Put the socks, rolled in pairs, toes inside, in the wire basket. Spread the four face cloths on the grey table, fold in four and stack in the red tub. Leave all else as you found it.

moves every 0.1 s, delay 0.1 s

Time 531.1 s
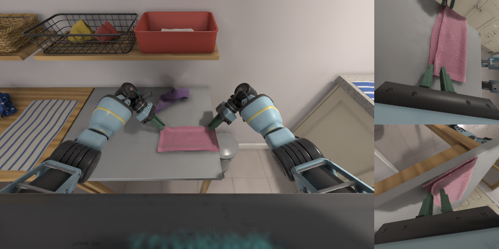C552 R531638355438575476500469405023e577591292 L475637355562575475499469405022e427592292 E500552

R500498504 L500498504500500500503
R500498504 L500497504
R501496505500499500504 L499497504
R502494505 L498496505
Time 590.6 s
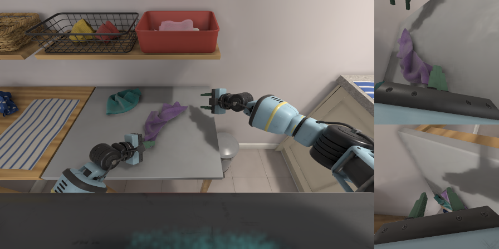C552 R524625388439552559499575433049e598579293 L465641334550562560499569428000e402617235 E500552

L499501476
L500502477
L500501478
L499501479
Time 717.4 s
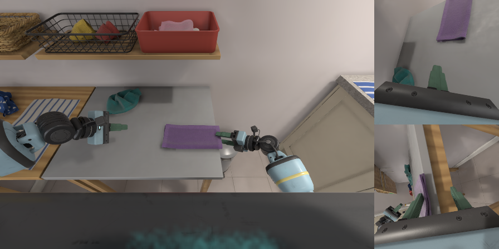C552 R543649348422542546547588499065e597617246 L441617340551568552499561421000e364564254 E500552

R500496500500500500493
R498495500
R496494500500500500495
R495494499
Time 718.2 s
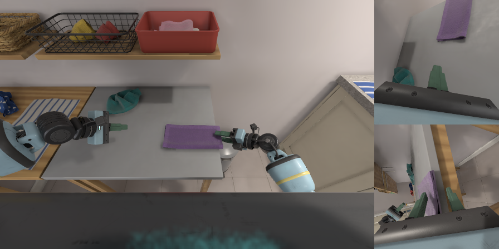C552 R540644347422542546547588499043e598616246 L441617340551568552499561421000e364564254 E500552

R499496500500500500494
R501496500
R502497500500500500494
R502498500
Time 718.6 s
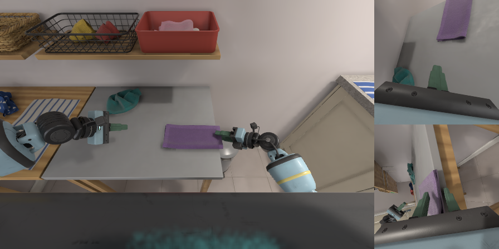C552 R540642347422542546547588499031e598616246 L441617340551568552499561421000e364564254 E500552

R501497501500500500495
R501497500
R500497500500500500495
R500497500
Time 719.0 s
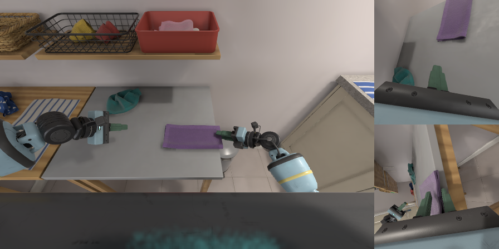C552 R541641347422543546548588499021e599616246 L441617340551568552499561421000e364564254 E500552

R500497500
R499497500
R498497500500500500495
R498497500
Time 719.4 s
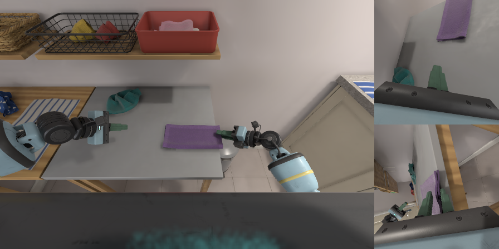C552 R540640347422543546547588499016e599616246 L441617340551569552499561421000e364564254 E500552

R498498500
hold
hold
R500500500500500500492
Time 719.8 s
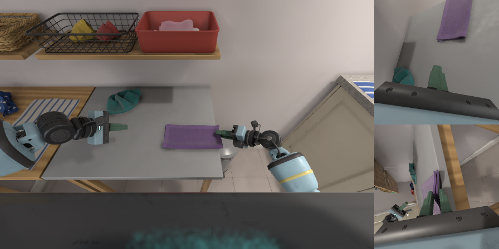C552 R540639347422543546548588499016e599616247 L441617340551569552499561421000e364564254 E500552

R500500500500500500492
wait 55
R500500500500500500497
hold
hold
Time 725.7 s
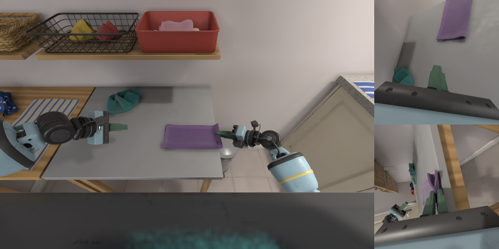C552 R540639347422543546547588499007e599616247 L441617340551569552499561421000e364564254 E500552

hold
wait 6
R502499500
R504499500
R507498500500500499500
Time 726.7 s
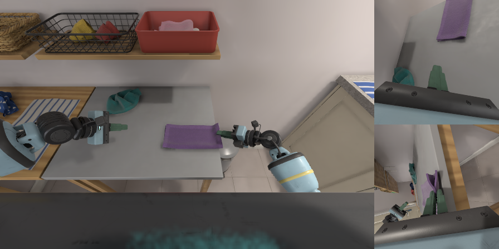C552 R540639347422543546547588499005e600615247 L441617340551569552499561421000e364564254 E500552

R510497500500500498500
R512496500500500497500
R513495500
R514495500500499497500
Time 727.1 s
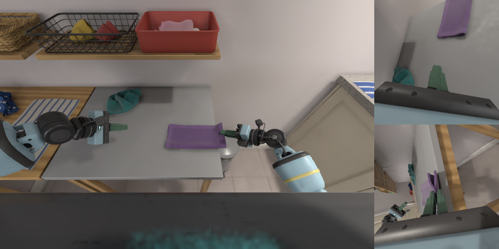C552 R545637347423545546550587499005e602614246 L441617340551568552499561421000e364564254 E500552

R514495500500499497500
R513494500500500497500
R512494500500500497500
R511494500500500496500
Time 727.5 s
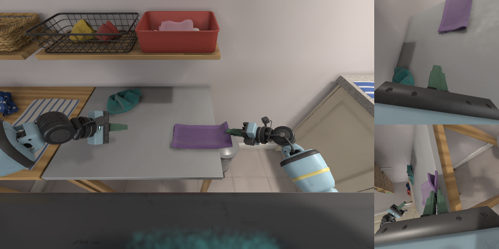C552 R551635347425548545554584499005e607612246 L441617340551568552499561421000e364564254 E500552

R511493500500500495500
R511492500500500495500
R512491500500500495500
R512490500500500494500
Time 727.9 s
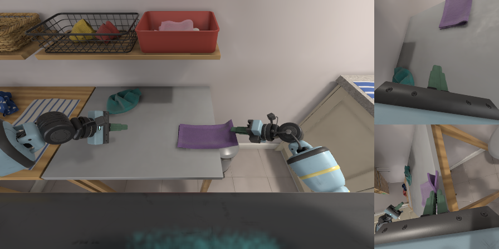C552 R556632347428553545560580499005e611609247 L441617340551568552499561421000e364564254 E500552

R512490500500500493500e507494503
R511490500500500494500
R511490500500500494500
R511490500500500494500
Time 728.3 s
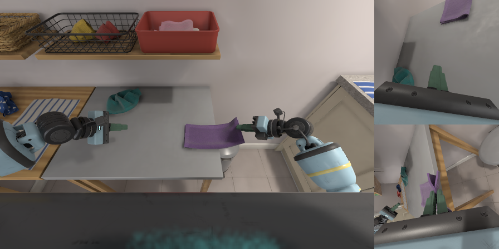C552 R561627347434560545567574499005e614606247 L441617340551569552499561421000e364564254 E500552

R509491500500500494500
R508492500500500495500
R506494500499500496500
R504496500500500497500
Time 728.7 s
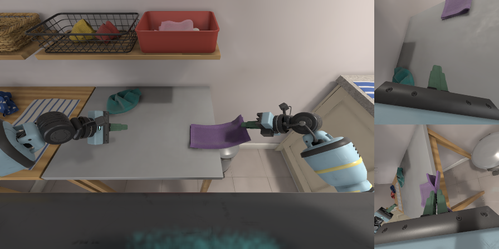C552 R565623347439565545573569499005e618603249 L441617340551568552499561421000e364564254 E500552

R503497500500500498500
hold
hold
hold
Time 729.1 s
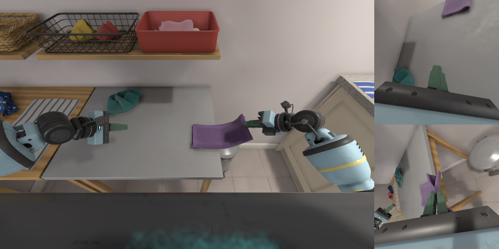C552 R566622347440567545574567499005e619602249 L441617340551569552499561421000e364564254 E500552

hold
R500500500
hold
R500499500500500499500
R501497500500500498500
R502495501500500496500
R502494501500500494500
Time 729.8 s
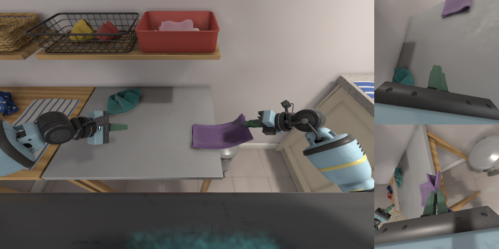C552 R566621347442568545575566499005e619601249 L441617340551569552499561421000e364564254 E500552

R502492500500499493500
R502492500500499493500
R502493500500500493500
R501494500500500493500
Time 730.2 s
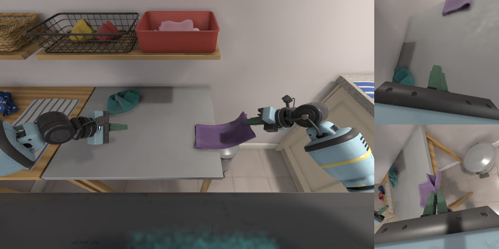C552 R567618347449573544582558499005e621599252 L441617340551569552499561421000e364564254 E500552

R498495500500500493500
R495495501500500493500
R493496500500500493500
R490496500500500492500
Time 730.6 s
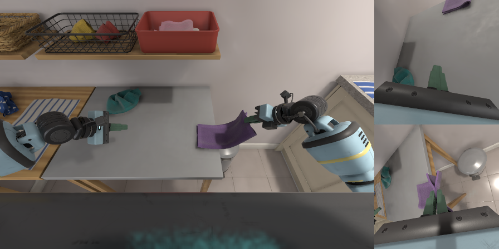C552 R566616347457579544587549499005e621597256 L441617340551569552499561421000e364564254 E500552

R488495500500500492500
R487495500500500492500
R486495500500500492500
R485496500500500491500
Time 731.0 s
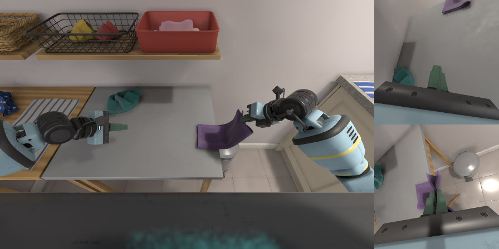C552 R560614347467583544593537499005e618596261 L441617340551569552499561421000e364564254 E500552

R484497500500500491500
R483497500500500492500
R484497500500500492500
R485498500500500492500
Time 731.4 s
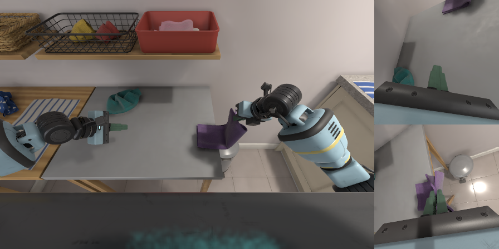C552 R553613347478587544597525499005e613596268 L441617340551569552499561421000e364564254 E500552

R486500500500500492500
R486501500500500492500
R486502500500500492500
R485503500500500492500e487496514
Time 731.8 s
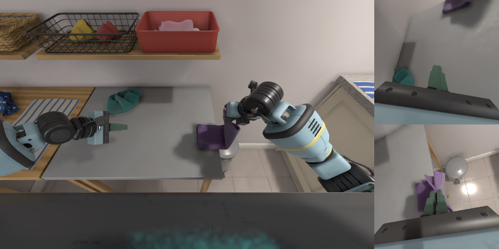C552 R547613347489589544599513499005e606596275 L441617340551569552499561421000e364564254 E500552

R484506500500500492500e490491515
R485507500500500492500e492489516
R485508499500500492500e491488516
R484509499500500492500e489489516
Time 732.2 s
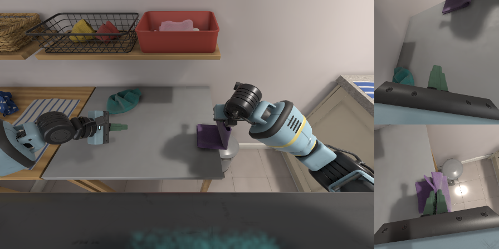C552 R540616347500590544600501499005e601592282 L441617340551569552499561421000e364564254 E500552

R484508500500499493500e488488515
R485510499500499493500e488489514
R486509499500500494500e488489514
R487510499500500494500e488490513
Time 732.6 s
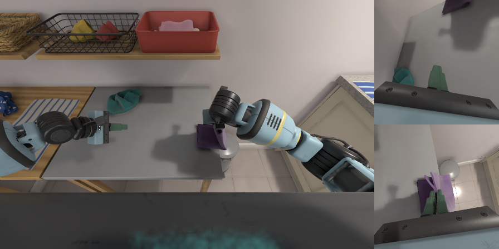C552 R534620347510589544599489499005e596587289 L441617340551569552499561421000e364564254 E500552

R486511500500500495500e487490512
R486513500500500495500e485490511
R486515499500500495500e484491510
R486516499500500495500e484492510
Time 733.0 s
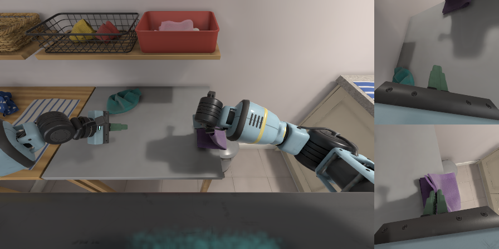C552 R528625347517588544598481499005e590583294 L441617340551568552499561421000e364564254 E500552

R487515499499500496500e484492509
R489514499500500496500e486492508
R492510500500500497500e489492507
R495507500e493494505
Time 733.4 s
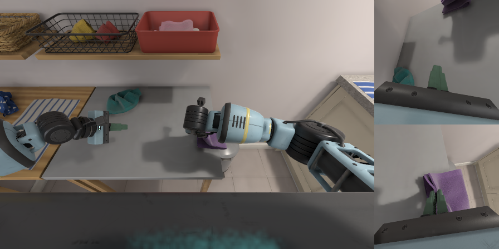C552 R522632347523587544597475499005e583579298 L441617340551569552499561421000e364564254 E500552

R498502500
R499501499
hold
hold
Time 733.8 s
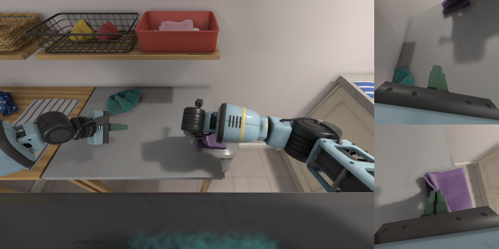C552 R522633347524587544597475499005e581578299 L441617340551568552499561421000e363564254 E500552

hold
R499501500500499499500
R497502500
R496504501
R495505501
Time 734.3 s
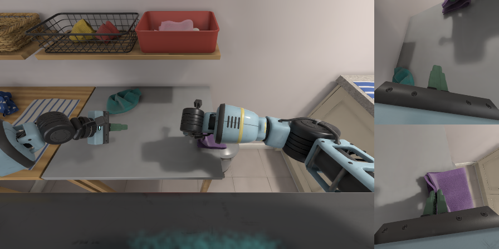C552 R521633347524587544597474499005e580578299 L441617340551569552499561421000e363564254 E500552

R495504500
R496502500
hold
hold
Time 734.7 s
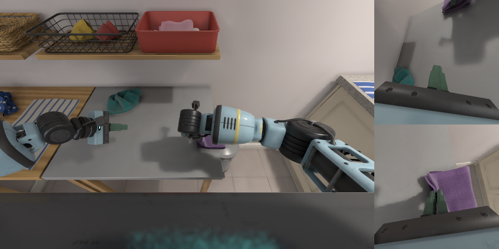C552 R519635347524587544597474499005e578579299 L441617340551569552499561421000e364564254 E500552

hold
R500500500500500499510
R499501500500500499514
R497500500500500500500
R496500500500500500521
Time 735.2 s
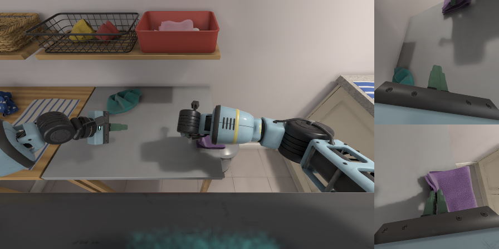C552 R519635347524587544596473499005e578579299 L441617340551569552499561421000e364564254 E500552

R495500500500501500500
R495500500
R494500499500500501500
R493500500500500502500
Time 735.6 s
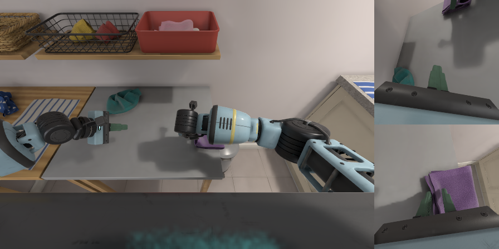C552 R516635347524587544596474499026e576579300 L441617340551569552499561421000e364564254 E500552

R492500500500500503500
R492500500500500503500
R494499500500500503500
R496497500500500503503
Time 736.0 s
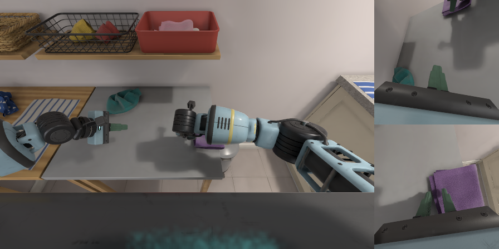C552 R513635347521588544597478499026e574580300 L441617340551569552499561421000e364564254 E500552

R497492499500500504500
R498488499500500505500
R499486499500500505500
R499486498500500505504
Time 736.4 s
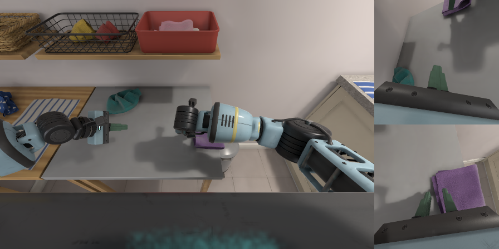C552 R512631347515589544599484499029e576579300 L441617340551568552499561421000e364564254 E500552

R500487498500500505500
R502489499500500506503
R504490499500500507500
R506491499499500508503
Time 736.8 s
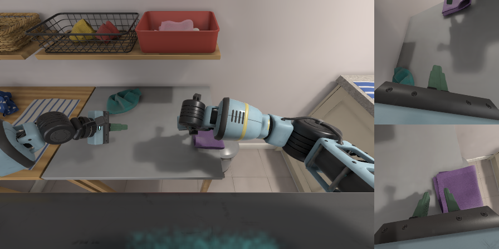C552 R512626346507590544600493499036e581578299 L441617340551568552499561421000e364564254 E500552

R508491499500500508500
R511491499500500508500
R513491498500500509500
R514492498500500510505
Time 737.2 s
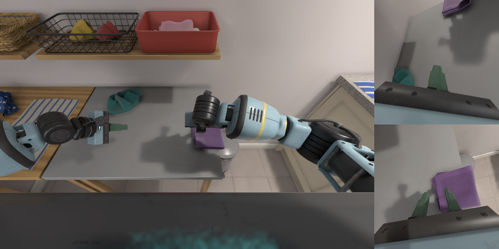C552 R516621345496590544600506499039e590578297 L441617340551568552499561421000e364564254 E500552

R514493499500500510500
R515492499500500509503
R515494499500500509500
R515495499500500510503
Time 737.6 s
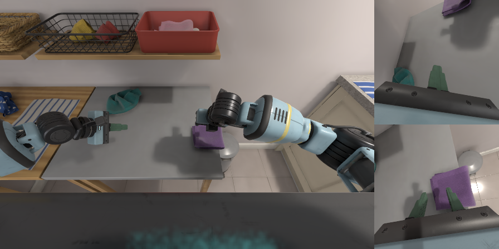C552 R523618345483588544598520499047e601578292 L441617340551568552499561421000e364564254 E500552

R515496499500500510500
R514498499500500509503
R514499500500500509500
R515501499500500509503
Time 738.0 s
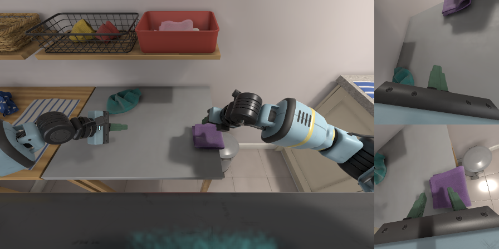C552 R529617344470584544594535499053e612579285 L441617340551568552499561421000e363564254 E500552

R517502499500500509500e522496482
R518503499500500509500
R520504499500500509500
R520506499500500510505
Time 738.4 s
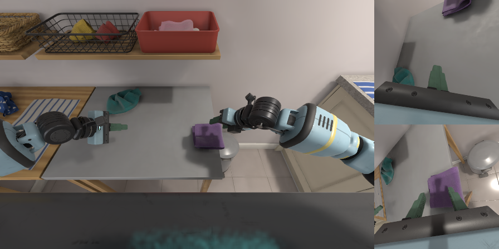C552 R537618344458579545588547499056e621578276 L441617340551568552499561421000e364564254 E500552

R520506499500500510500
R520507499500500509503
R519507499500500509500
R517508499501500509503
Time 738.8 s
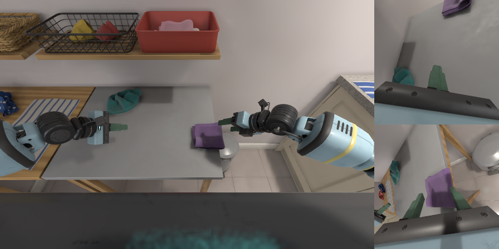C552 R546620343447572545580560499064e629577267 L441617340551568552499561421000e364564254 E500552

R515508500501500509500
R513508499500500509503
R511508499500500508500
R508509499500500508500
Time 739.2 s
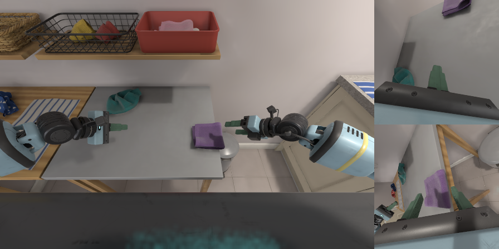C552 R552624343438563546571570499070e634575260 L441617340551568552499561421000e364564254 E500552

R506509500500500508500
R505511500500500508503
R504512501500500508500
R503514500500500508500
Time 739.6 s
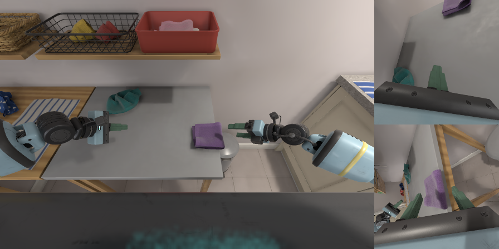C552 R555628343430555546562579499073e635577256 L441617340551569552499561421000e364564254 E500552

R503514500500501508500
R502515500500501507503
R502514500500500506500
R501512500500499506500
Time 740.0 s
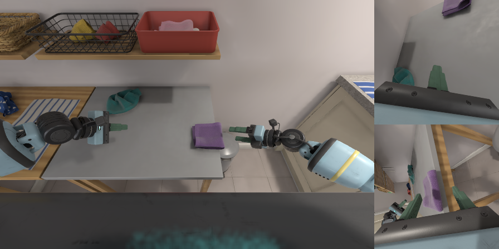C552 R556634343425547547552585499076e632584253 L441617340551569552499561421000e364564254 E500552

R501508500500500504500
R501506499500500502500
R500503500500500501500
R500501500500500501503
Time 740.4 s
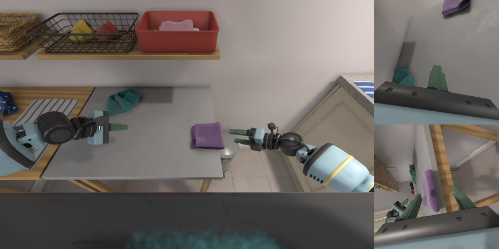C552 R556638343422543546548588499076e629590251 L441617340551568552499561421000e364564254 E500552

hold
hold
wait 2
R498501501
R495501502
